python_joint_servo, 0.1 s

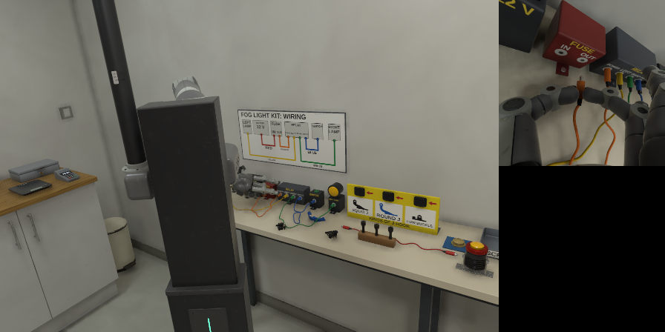R joints -17 77 -12 97 95 -45 53, 622 -148 45, 34 -70 -62, -47 -70 53, 4, tips 0 -16 159, 30 95 176, 0 11 161, -30 99 175. Torso joints 983. Base. Camera -985 -242 733, 95 9 -31, 6 -99 -10
arm.servo_j([-0.299, 1.347, -0.215, 1.696, 1.657, -0.784, 0.926])
arm.gripper.move(0.004)
arm.move_thumb(0.000, -0.016, 0.159)
arm.move_index(0.030, 0.095, 0.176)
arm.move_middle(0.000, 0.011, 0.161)
arm.move_ring(-0.030, 0.099, 0.175)
torso.move(0.983)
base.move(0.000, 0.000, 0.000)

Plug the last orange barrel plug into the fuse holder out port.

arm.servo_j([-0.287, 1.357, -0.218, 1.676, 1.659, -0.780, 0.911])
arm.gripper.move(0.000)
arm.move_thumb(0.000, -0.004, 0.151)
arm.move_index(0.030, 0.092, 0.177)
arm.move_middle(0.000, -0.006, 0.151)
arm.move_ring(-0.030, 0.097, 0.176)
